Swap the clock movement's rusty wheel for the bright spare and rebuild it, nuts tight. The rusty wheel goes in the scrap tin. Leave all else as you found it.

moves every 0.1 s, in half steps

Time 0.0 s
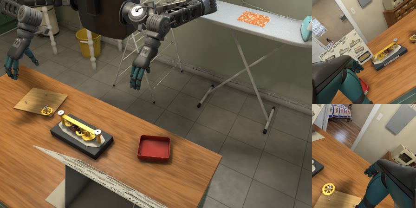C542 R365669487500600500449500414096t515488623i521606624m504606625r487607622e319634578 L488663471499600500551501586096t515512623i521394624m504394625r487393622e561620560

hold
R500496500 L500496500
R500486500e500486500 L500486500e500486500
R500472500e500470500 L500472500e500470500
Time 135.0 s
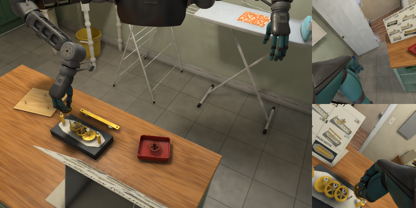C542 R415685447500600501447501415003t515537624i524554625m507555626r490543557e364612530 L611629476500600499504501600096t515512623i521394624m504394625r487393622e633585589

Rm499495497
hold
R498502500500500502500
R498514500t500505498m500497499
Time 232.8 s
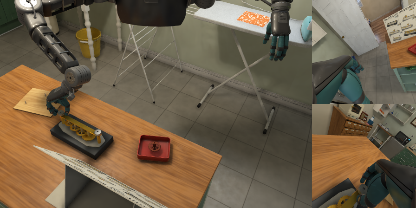C542 R405698453500600501400500505031t515524624i524569625m506570625r490541566e377614512 L611629476500600499504501600096t515512623i521394624m504394625r487393622e633585589

R500500502500388500500
R500498502498388500500
R498500502498388500500
R498500502500390500500
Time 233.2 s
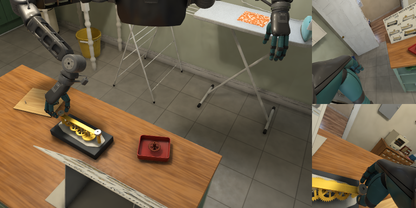C542 R405698453500600501427500431031t515524624i524569625m506570625r490541566e366610526 L611629476499600499504501600096t515512623i521394624m504394625r487393622e633585589

R498500502500398498500t500504500i500495500m500495500
R498498500498412498500
R496500500498436498500t500504500i500494500m500495500
R498500498500466500500t500503500i500496500m500495500
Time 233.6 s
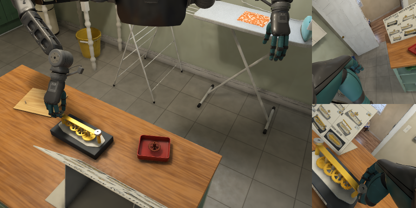C542 R405697453500600501475500403022t515528624i524565626m506565625r490541566e359611541 L611629476499600499504501600096t515512623i521394624m504394625r487393622e633585589

R498500498500504500500t500503501i500499500
R500500500500542498500t500499500i500498499m501500500
R500502500500574498500t500506498i499495498m500498498r500500499
R500502500500596500500t501513496i499491498m500494497r500500497
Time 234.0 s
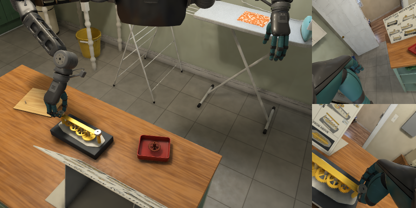C542 R405698453501600501444501417020t515529624i524563625m506564625r490541566e361611537 L611629476500600499504501600096t515512623i521394624m504394625r487393622e633585589

R500502500500610502500t502518494i498490497m499491496
R500500500500614502500t502517495r500500497
R500500498502614500500t502517495i498490497m500492497r500500497e557510414
R500500500502614500500r500500497e560506421
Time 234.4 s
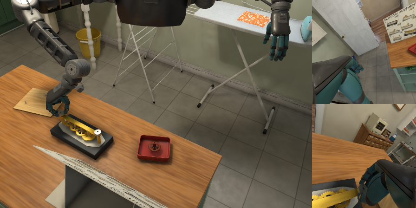C542 R405698453501600500401501483018t515529624i524562625m506563624r490541561e370614519 L611629476500600500504500600096t515512623i521394624m504394625r487393622e633585589

R500500498502614500500r500500497
R500500498502612502500i499491497r500500497
R500500498500612500500
R500500498500614500500r500501498e534516470
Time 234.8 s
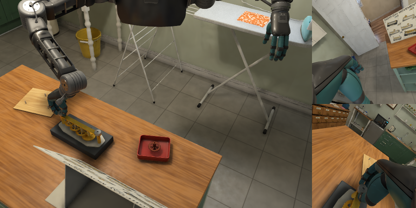C542 R405698453500600500420500559018t514530624i524562625m506563625r490541558e380617509 L611629476500600500504501600096t515512623i521394624m504394625r487393622e633585589

R500500498500614500500
R500500498500612500500
R500500498500612500500t504517495m499491497r500501499
R498500498500612500500
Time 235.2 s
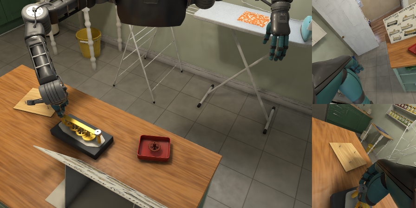C542 R405698453500600501487499599018t515530624i525562625m506563625r490542557e384621506 L611629476500600499504501600096t515512623i521394624m504394625r487393622e633585589

R498500498500614500500
R498500500500614500500e470506529
R498500500500604500500
R498500500500590500500
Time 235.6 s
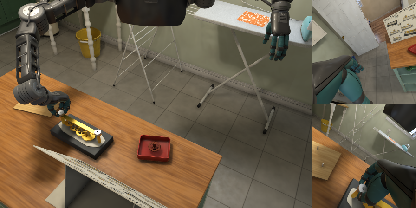C542 R405698453500600501560499580018t515530624i525562625m506563625r490542556e379623511 L611629476500600499504501600096t515512623i521394624m504394625r487393622e633585589

R498500500498564500500t502509498i499495499m500496498
R498500500498532500500t501500500i499500500m500499500
Rt502498500i500502500m500501500
R500500498t502496500i500504500m500503500
